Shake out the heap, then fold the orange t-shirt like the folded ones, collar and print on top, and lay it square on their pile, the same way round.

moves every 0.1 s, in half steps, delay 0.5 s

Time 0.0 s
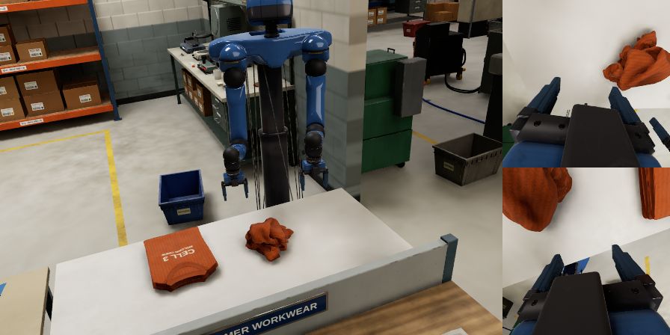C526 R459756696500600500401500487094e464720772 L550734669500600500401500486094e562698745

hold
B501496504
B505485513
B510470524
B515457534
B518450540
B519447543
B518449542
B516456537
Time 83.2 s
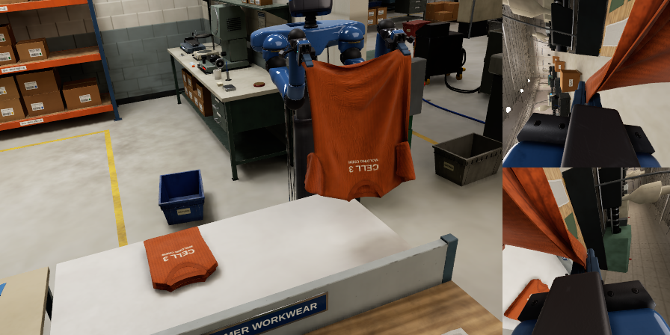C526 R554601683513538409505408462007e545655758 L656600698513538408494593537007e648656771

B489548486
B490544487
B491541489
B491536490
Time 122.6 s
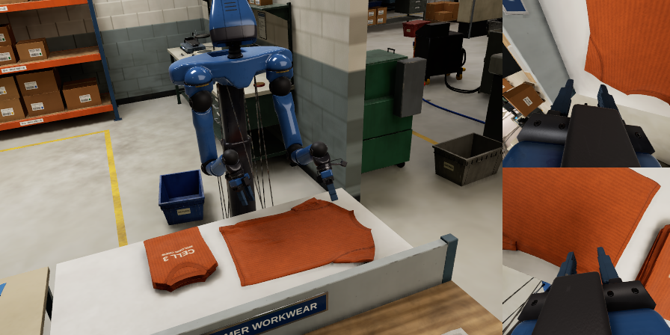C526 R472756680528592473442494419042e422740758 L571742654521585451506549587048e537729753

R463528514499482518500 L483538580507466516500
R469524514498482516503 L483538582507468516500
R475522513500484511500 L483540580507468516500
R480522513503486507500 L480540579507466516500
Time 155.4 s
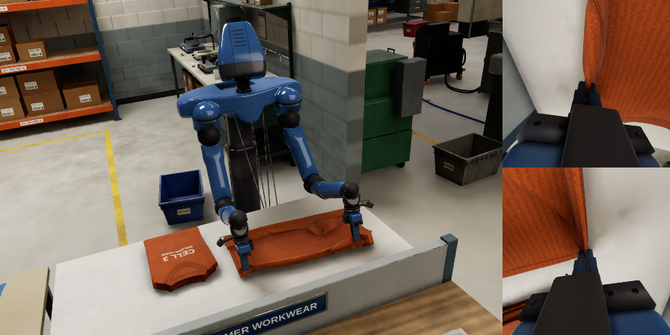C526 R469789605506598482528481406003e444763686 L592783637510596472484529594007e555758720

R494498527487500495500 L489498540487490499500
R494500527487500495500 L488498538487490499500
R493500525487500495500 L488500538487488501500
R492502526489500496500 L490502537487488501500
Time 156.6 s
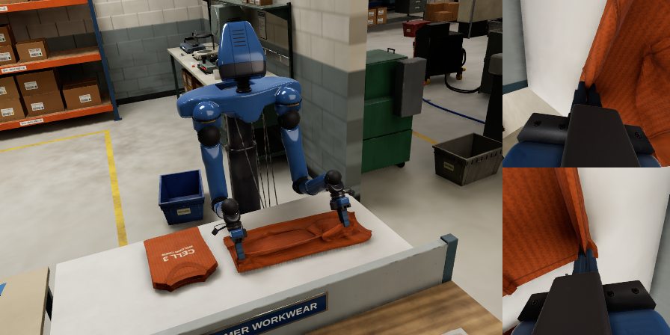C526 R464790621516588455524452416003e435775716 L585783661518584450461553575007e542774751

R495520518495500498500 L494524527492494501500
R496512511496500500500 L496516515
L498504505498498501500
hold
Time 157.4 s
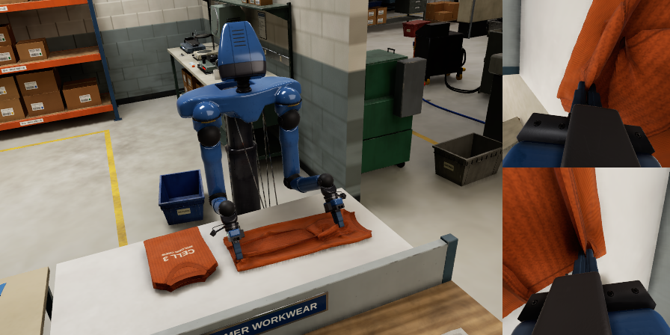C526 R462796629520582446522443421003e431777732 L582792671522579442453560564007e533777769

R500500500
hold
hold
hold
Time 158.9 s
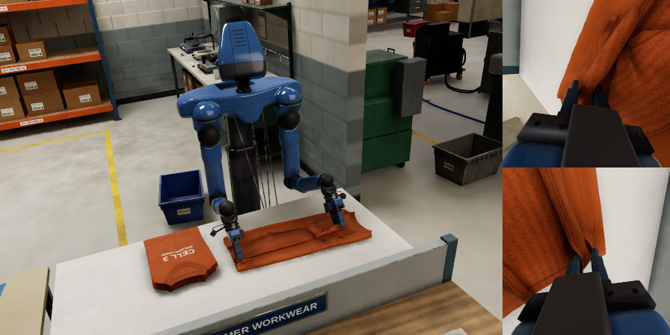C526 R462796629520582446522443421029e431777732 L582792671521579442452560564028e533777769

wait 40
R499498503 L499498503
hold
R499498503
R498498505 L498498505
R497498512 L497496512
R494498522 L494496522
R492496532 L491496530
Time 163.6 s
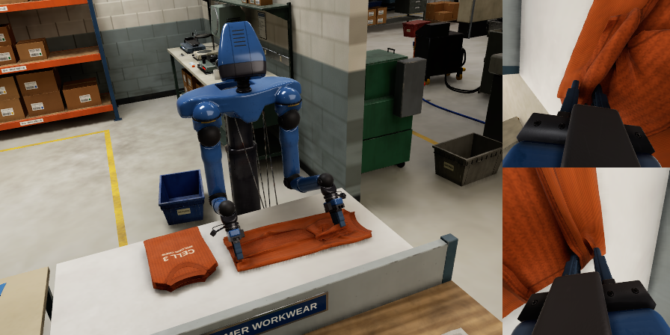C526 R462796629520582446522443421029e431777732 L582791671521579442452560564028e533777769

R490496533 L490494533
R490496531 L492494532
R491490524 L494488527
R493480514 L497480519
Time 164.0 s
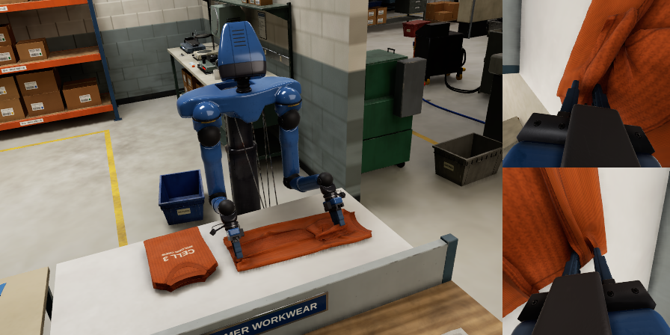C526 R461796631520582446522443421029e430777735 L581791674521579442452560564028e532777771

R492466508 L499470513
R492454506 L500460511
R493460503 L501464506
L501482502
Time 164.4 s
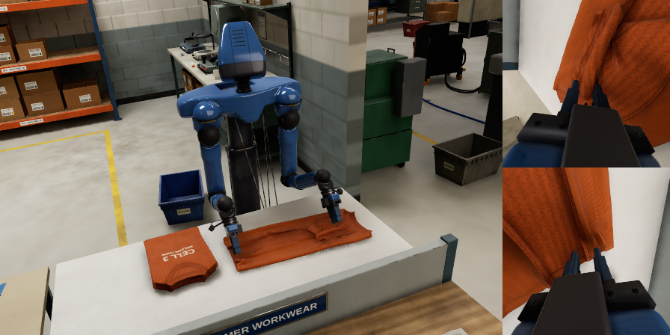C526 R459794638520582446522443421029e429777741 L579789681522579442452560564028e528777776

R500496500
hold
hold
R500496500 L500496500
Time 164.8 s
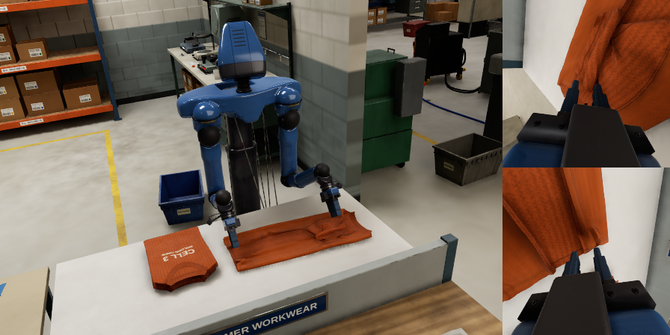C526 R457786639520582446522443421029e429777739 L579782683522579442452560564028e529777774

R500486500e500488500 L500486500e500488500
R500474500e500472500 L500472500e500472500
R500460500e500462500 L500460500e500462500
R498450501e502460495 L499450503e503460497
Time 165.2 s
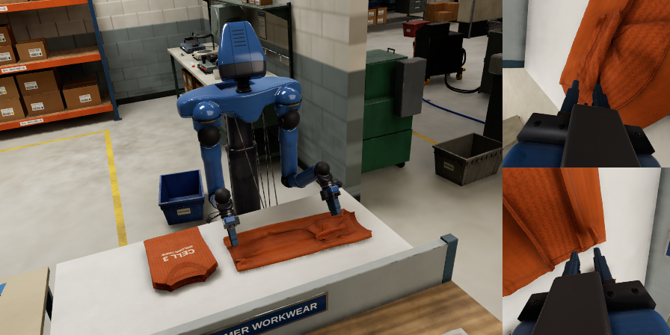C526 R457785639520582446522443421029e429777738 L579781683521579442452560564028e530777774

R498450501e502460495 L500450500e502460495
R500458500e501460497 L500458500e501460497
R502462499e500460500 L500462500e500460500
R500462500e500460500 L500462500e500460500
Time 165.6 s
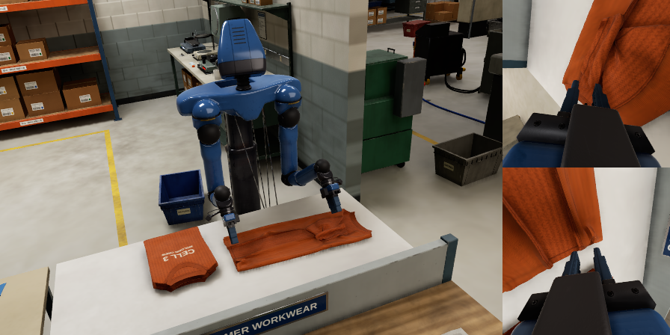C526 R457780639520582446522443421029e430772738 L579776683521579442452560564028e530772774

R500462500e500460500 L500462500e500460500
R500458500e500460500 L500458500e500460500
R500458500e500460500 L500458500e500460500
R500460500e501460502 L500460500e500460500
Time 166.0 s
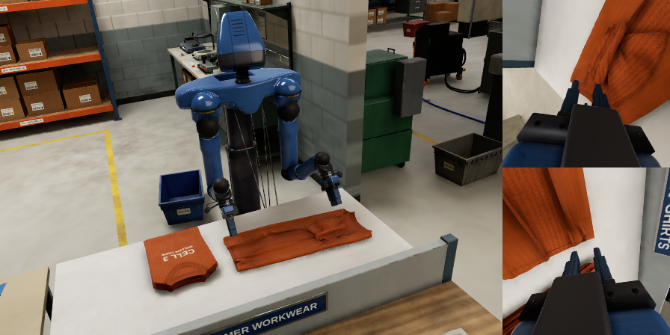C526 R457770639520582446522443421029e430763737 L579765683521579442452560564028e530763773

R500462500e499460503 L500464500e499460503
R500466500e500460504 L500466500e497460503
R500474500e499460507 L498474501e494460507
R498488501e499478507 L499486503e496478506
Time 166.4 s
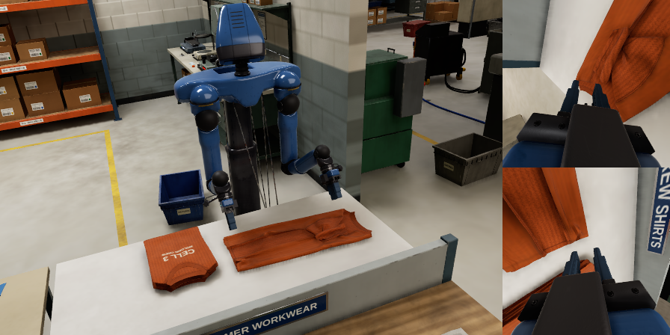C526 R457760639520582446522443421029e430754737 L579756683522579442452560564028e530754773

hold
L500500500
hold
hold
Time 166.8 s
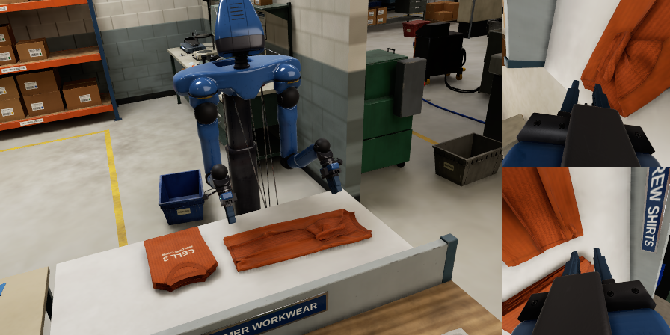C526 R457753639520582446522443421029e430745738 L579749683521579442452560564028e530745774

L502516484510502502500
L502534469519506505500
L503542462525506507500
L502542464525506507500
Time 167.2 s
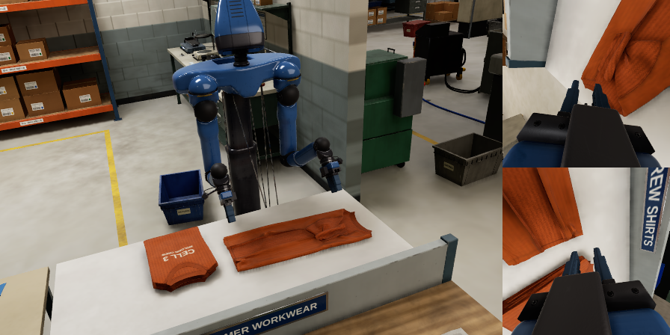C526 R457753639520582446522443421029e429745738 L579749683521579442452560564028e530745774

L502540469525506507500
L501538473522506506500
R501498502 L500538476522506506500
L501540478524506505500
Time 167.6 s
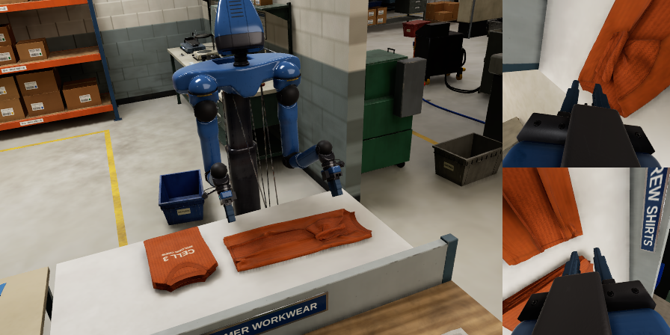C526 R457753639520582446522443421029e429745738 L580755678517586452453550572028e535745766

L502538479524506505500
L501538482523506507503
L500538485523506507500
L501538488522506506500
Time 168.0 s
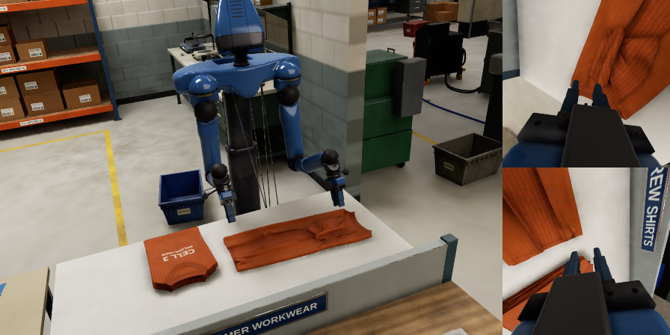C526 R457753639520582446522443421029e429745738 L580764671511594467454534582028e540743755

L500538491522506506500
L499538492520506506500
L499538494518506507500
L500536496518506507500
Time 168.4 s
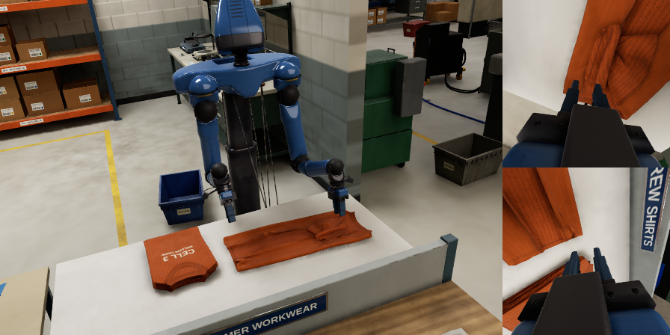C526 R457753639520582446522443421029e429745738 L580773667505599485457516589028e544740745

L501536497518506507500
L501534497518506507500
L500522500511504504500
hold
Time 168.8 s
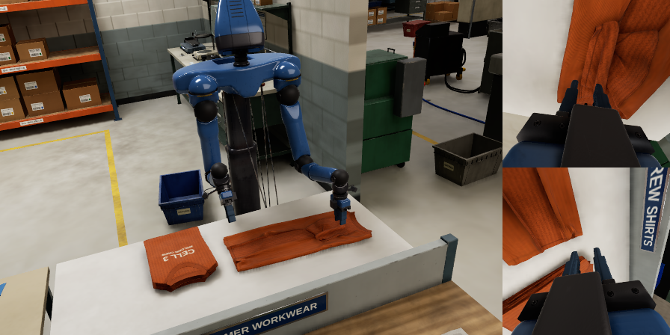C526 R457753639520582446522443421029e429745738 L580782665500600501461499592031e547737737

L499500503500500500500
L500498500
L500498500
L500502500
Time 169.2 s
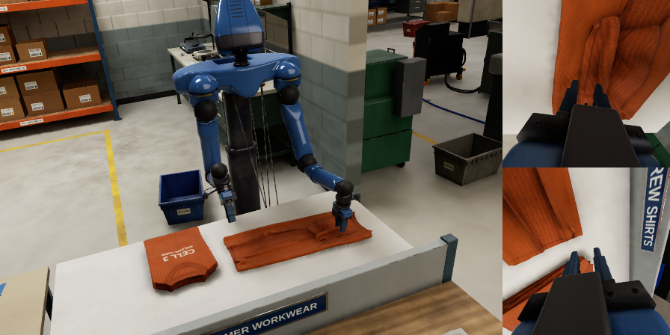C526 R457753639520582446522443421029e429745738 L580789665495599513465486593031e550733730

L500516500
L500530500
L500532500
L500526500
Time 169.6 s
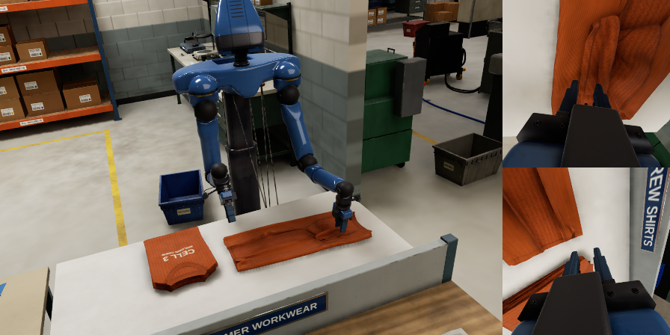C526 R457753639520582446522443421029e429745738 L580789665495599513465486593031e550733730

L500518500
L500510500
L500504500
hold
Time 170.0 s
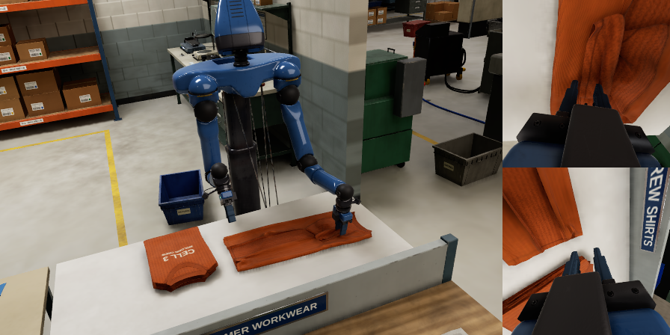C526 R457753639520582446522443421029e429745738 L580795665495599513465486593031e550733730

L499500503500500500490
L500500500500500500490
L500500500500500500490
L500498500
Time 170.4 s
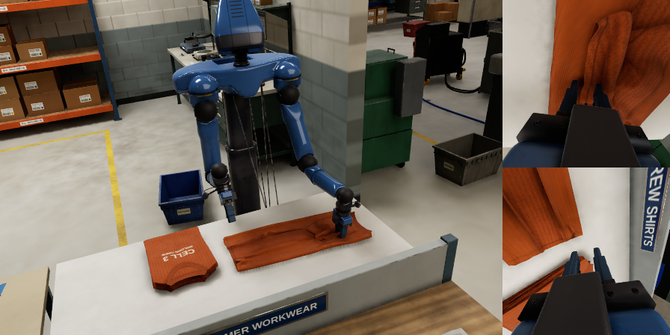C526 R457753639520582446522443421029e429745738 L580797665495599513465486593031e550733730

hold
hold
L500500500500500500493
hold
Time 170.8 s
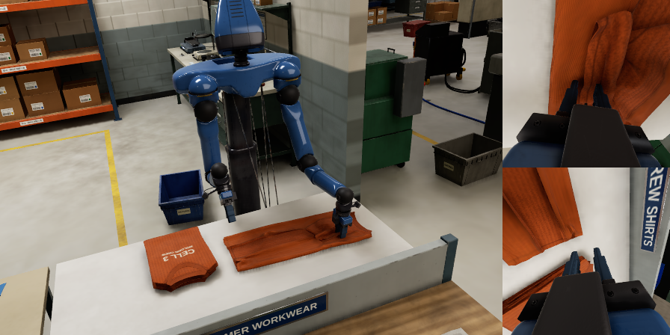C526 R457753639520582446522443421029e429745738 L580798665495599513465486593022e550733730

hold
L499498503500500500504
hold
L500500500
L500500500500500500494
hold
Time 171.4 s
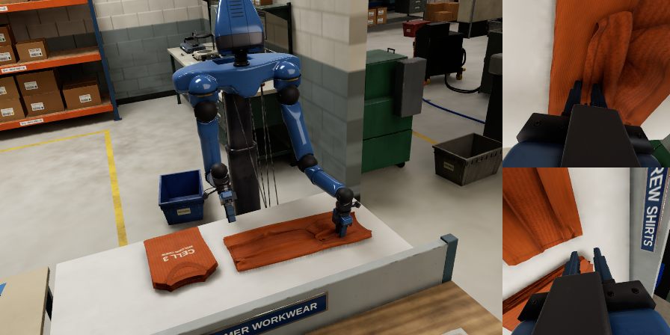C526 R457753639520582446522443421029e429745738 L580798665495599513465486593014e550733730

L499500503500500500492
L498498505
L497498508500500500495
L497498508
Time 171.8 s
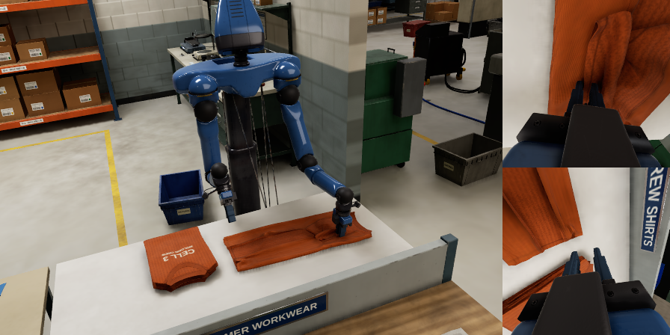C526 R457753639520582446522443421029e429745738 L580797665495599513465486593015e550733730

L499498507
L500500504
hold
hold
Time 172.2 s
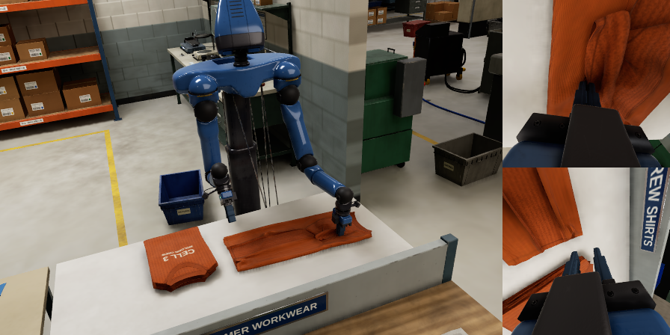C526 R457753639520582446522443421029e429745738 L580797666495599513465486593002e550734731

hold
L498488505495498498500
L495476509489498496500
L494474511487498495500
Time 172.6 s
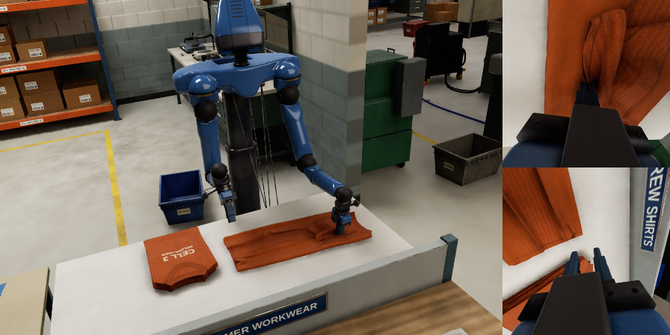C526 R457753639520582446522443421029e429745738 L580797667495599513465486593002e549734732

L494474511487498495500
L496474511488498497500
L496474511488498497500
L496474511489498494500
L496476511489498496500
